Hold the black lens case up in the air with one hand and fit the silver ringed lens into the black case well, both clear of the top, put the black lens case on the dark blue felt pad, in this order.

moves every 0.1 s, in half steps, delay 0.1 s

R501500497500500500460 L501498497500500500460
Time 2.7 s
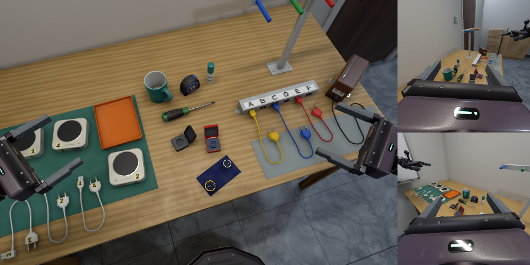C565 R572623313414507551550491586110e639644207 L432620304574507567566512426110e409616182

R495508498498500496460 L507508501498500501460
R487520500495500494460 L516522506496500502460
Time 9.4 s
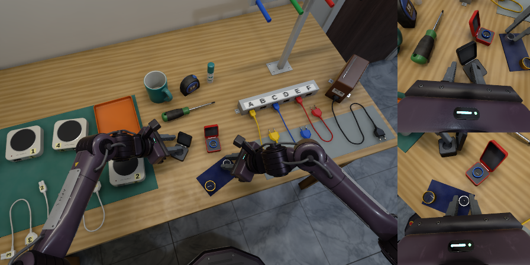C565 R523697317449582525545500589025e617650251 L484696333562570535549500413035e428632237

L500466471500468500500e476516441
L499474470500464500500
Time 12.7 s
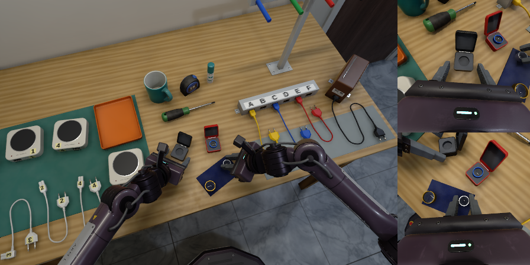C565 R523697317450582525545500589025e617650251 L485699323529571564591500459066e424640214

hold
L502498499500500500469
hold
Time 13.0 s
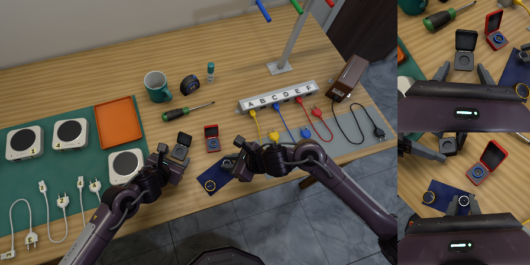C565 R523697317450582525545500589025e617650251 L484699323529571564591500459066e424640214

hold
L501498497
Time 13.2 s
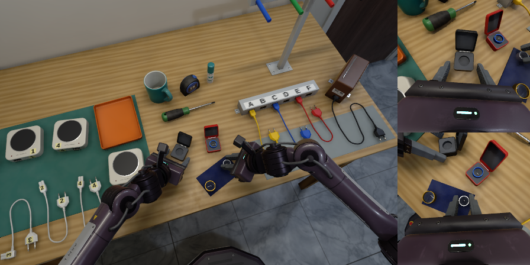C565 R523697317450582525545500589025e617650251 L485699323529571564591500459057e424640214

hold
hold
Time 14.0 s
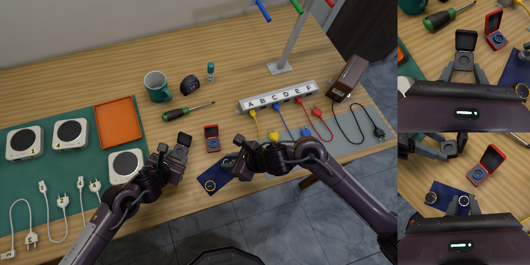C565 R523694317450583525545500589025e616650253 L485699323529571564591500459047e424640214

R491402486493490495500e493446579 L522444485500510500500
R487400482490488494500e496424593 L539434475500518500500
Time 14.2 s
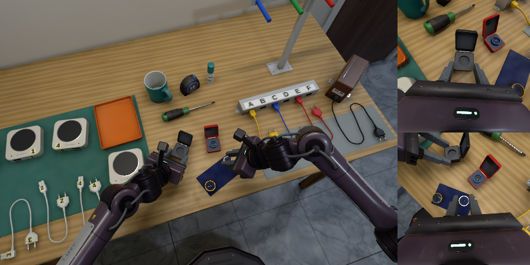C565 R523685316451584523543501590025e614647257 L485695323530571564591500458047e423639214

R477408475489486492500e494402598 L556438464501528502500
R466426470487484491500e489388594 L568448457498536501500
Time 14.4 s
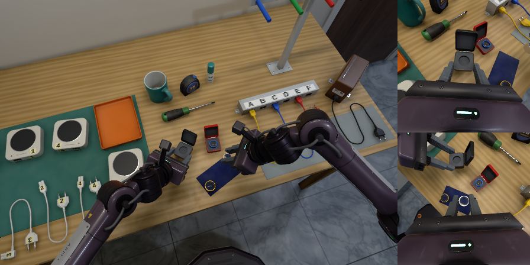C565 R521674314451586518539503592025e614640267 L489688320534571562588500452047e421637214

R457466479490490494500e479412568 L572454452498536501500
R452506492e473450537 L569458454498534501500
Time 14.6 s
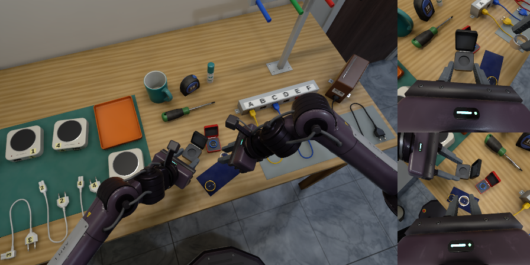C565 R517666311454588511534506594025e613628277 L497683316542571557581500441047e421636216

R463522498e480478518 L553468463500528500500
R482520500e490492507 L535478477500518500500
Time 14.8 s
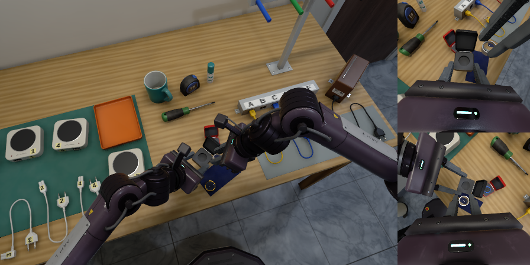C565 R512667310455589509533507594025e610622282 L504678311548571551572500431047e421636219

R495512498e496498502 L519490489
hold
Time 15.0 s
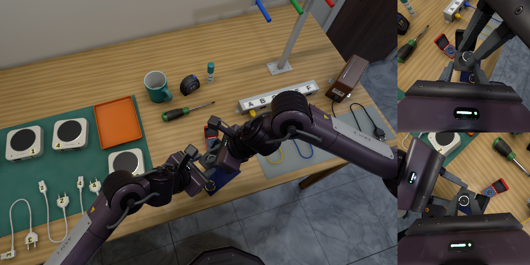C565 R509669311455589509533507594025e609621283 L508676308552571547567500426047e422636220

L501498497499502498500
hold
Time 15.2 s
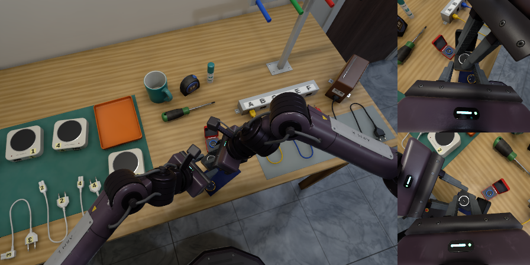C565 R509670311454589509533507594025e609621283 L509675308552572547567500425047e422636221

L500498500500500500500
hold
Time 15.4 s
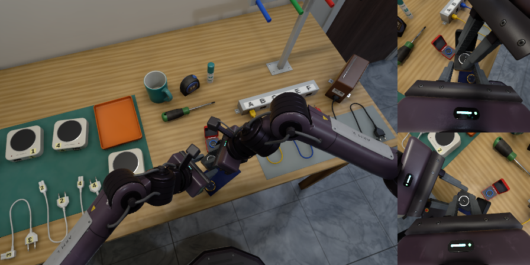C565 R509670311454588509533507594025e610621283 L509675308553571546566499425047e422635221

L501500497
hold
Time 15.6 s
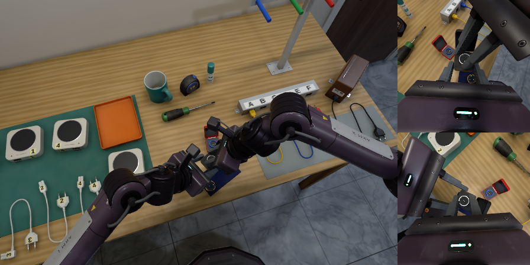C565 R509670311454588509533507594025e610621283 L509675308553571546566500425047e422635221

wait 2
R502502499
R503504501501498497500e499486507
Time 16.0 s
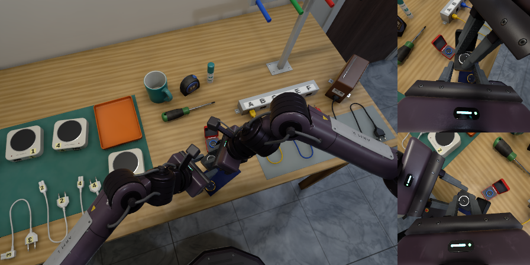C565 R509670311454588509533507594025e610621283 L509675308553571546566500425047e422635221

R503504501e500482509
R502504499500500500500e500488504
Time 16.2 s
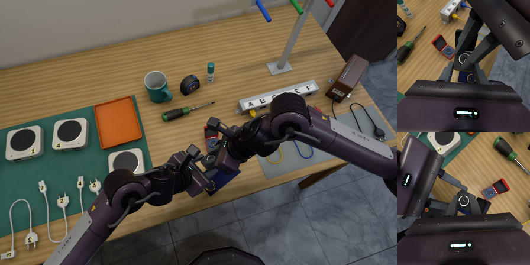C565 R509670311455589509532507595025e610620283 L509675308553571546566500425047e422635221

R500504500
R500502500
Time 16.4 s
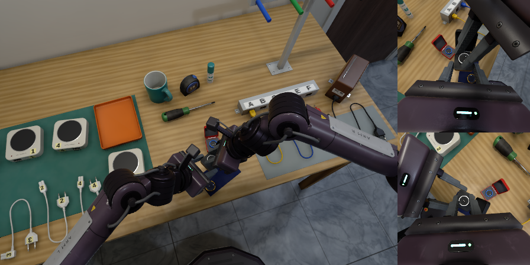C565 R509671311455589509532507595025e610618284 L509675308553571546566500425047e422635221

R501502497504500505500
R501502497511500508500
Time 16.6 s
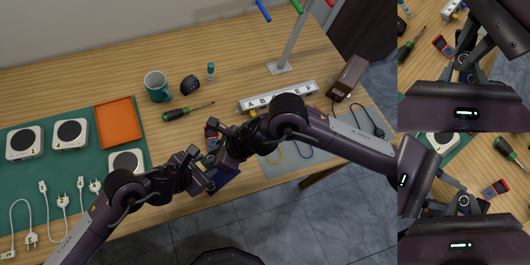C565 R509671311455589509532507595025e610618284 L509676308553572546566500425047e422635221

R503502496512500512500
R503502496512500512500
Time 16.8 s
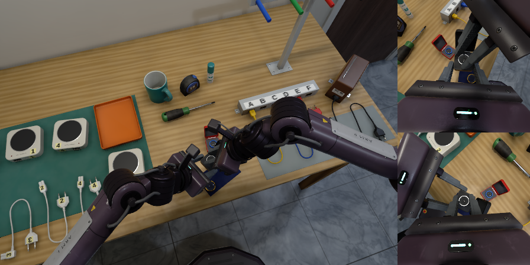C565 R509672311452587512532504595025e612619282 L509676308553571546566499425047e422635221

R504502498508500507500
R504500498504500505500
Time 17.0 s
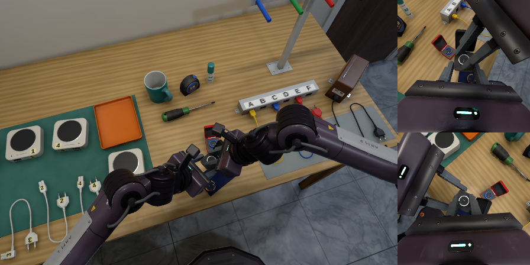C565 R509672311449584516532501595025e616621280 L509675308553571546566500425047e422635221

hold
hold
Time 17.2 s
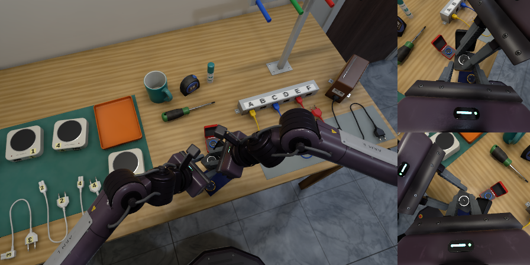C565 R509672311447583517531500595025e617622279 L509675308553571546566500425047e422635221

R501500497
R501500497500500500510
R501500497500500500505
hold
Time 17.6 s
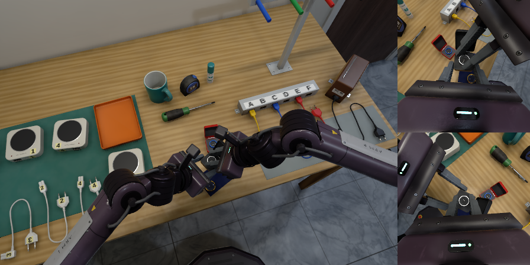C565 R509672311447583517531500595025e618622279 L509676308553571546566500425047e422635221

hold
hold
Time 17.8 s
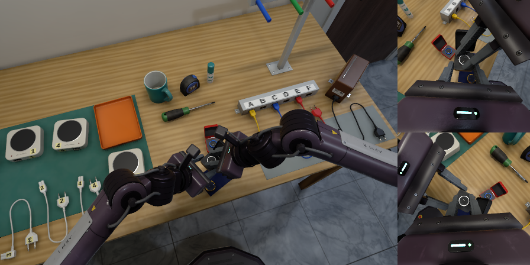C565 R509672311447583517532500595031e618622279 L509676308553572546566500425047e422635221

hold
L502500499
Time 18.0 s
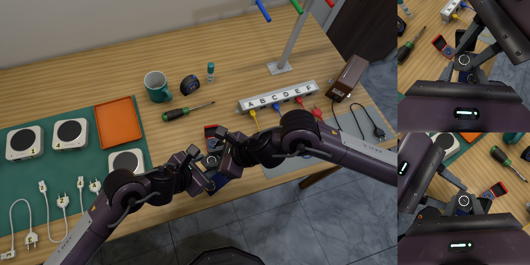C565 R509672311447583517532500595029e618622279 L509675308553571546566500425047e422635221

R504486498 L502508499
R509474496502502499500 L505522497
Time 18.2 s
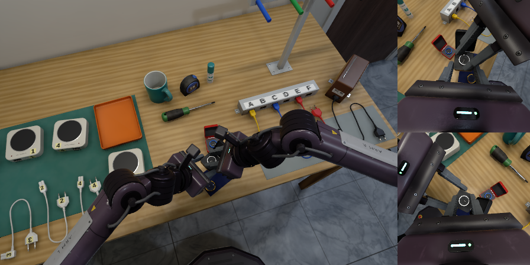C565 R509672311447583517532500595030e618622279 L509676308553571546566500425047e422635221

R530464488502508499500 L520542495
R556462478500514500540 L535556494e530534497
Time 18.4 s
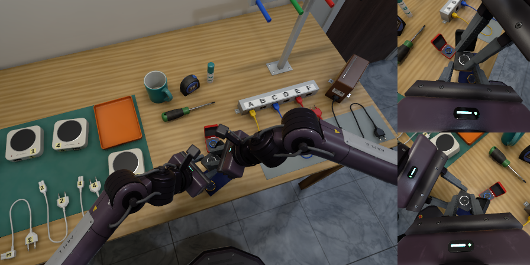C565 R510670311447583518532500595030e618621279 L509678308553572546566499425047e422636220

R575464471498520501500 L542562495
R582470468500522500500 L541562494
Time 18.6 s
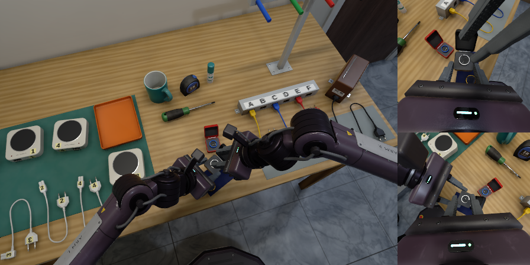C565 R516666309448583521537500593030e623619277 L512684308553572546566499425047e425640220

R580474468500522500500 L526552494
R572480470500520500500 L510538497
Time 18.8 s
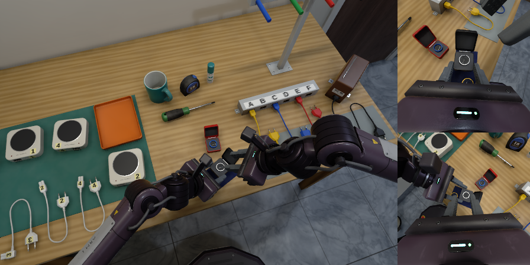C565 R525662305450583525545500589033e631617273 L517692307553572546566499425047e429643220

R553484477500514500500 L499526498
R533490486499508498500 L499518498
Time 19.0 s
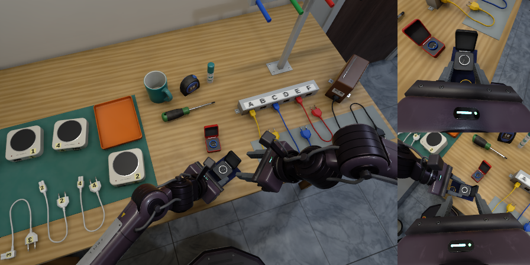C565 R533660302452583529552500586062e638614268 L519696307553572546566500425047e430644219

R514496493499504498500 L499508498
R503498496
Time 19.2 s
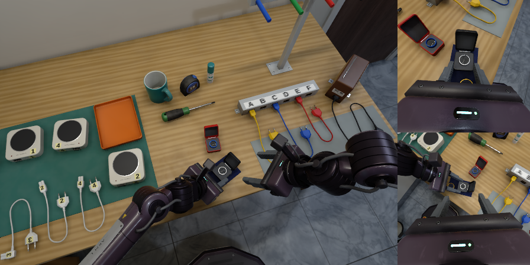C565 R537659301453583531555500584070e641612266 L518698307553571546566500425047e430645219

hold
hold
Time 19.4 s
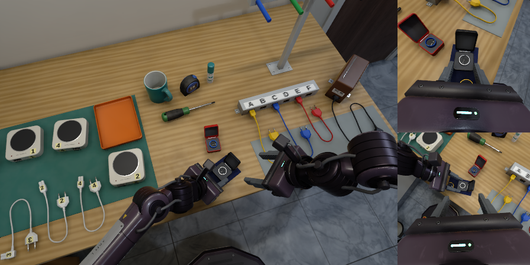C565 R538659300454583531555500583070e641612266 L519699307553571546566500425047e430645219

hold
hold
L497498499
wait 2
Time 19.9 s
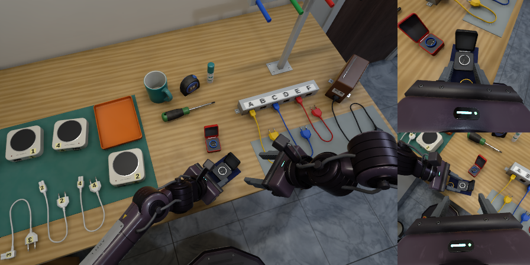C565 R538659300454583531555500583070e641612266 L518699307553571546566500425047e430645219

hold
L501500497500500500515
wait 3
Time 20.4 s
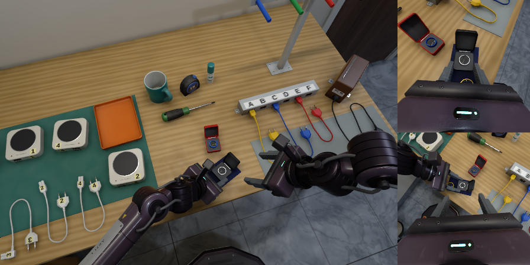C565 R538659300454583531555500583070e641612266 L518699307553571546566500425047e430645219

hold
L499498498
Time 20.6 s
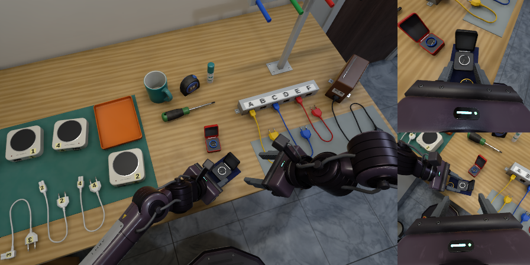C565 R538659300454583531555500583070e641612266 L518699307553571546566500425057e430645219

hold
hold
L496490497
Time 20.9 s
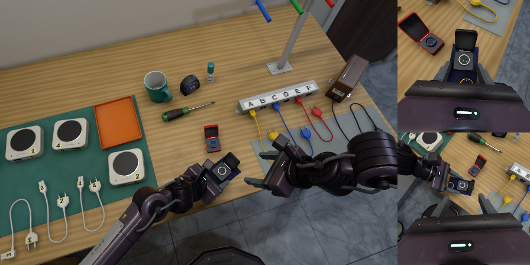C565 R538659300454583531555500583070e641612266 L518699307553572546566500425062e430645219

L493476495
L483454484
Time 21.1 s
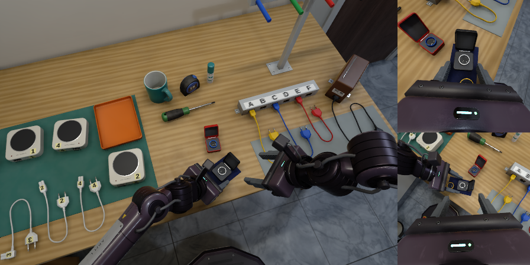C565 R538659300454583531555500583070e641612266 L518698307553572546566500425062e430644219

L468432471
L458420463500500500518
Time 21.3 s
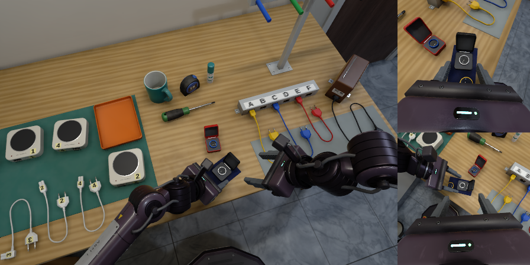C565 R538659300454583531555500583070e641612266 L516693306553572546566500425062e428643218

L453420458
L460432462
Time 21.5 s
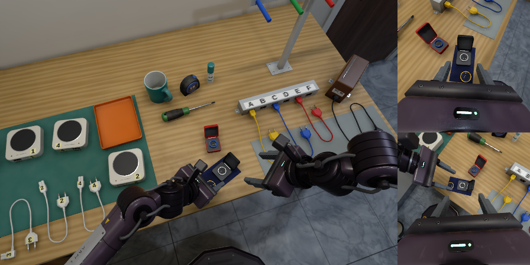C565 R538659300454583531555500583070e641612266 L512685302552571546566500425062e422638215

L471452472
L485474483
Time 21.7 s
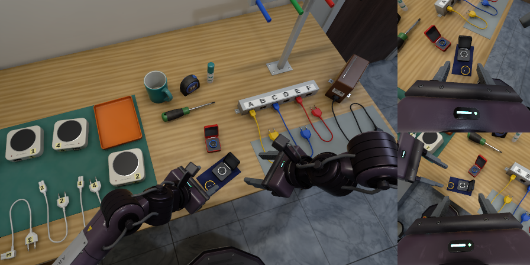C565 R538659300454583531555500583070e641612266 L507677298552571546566500425072e417633212

L495490494
hold
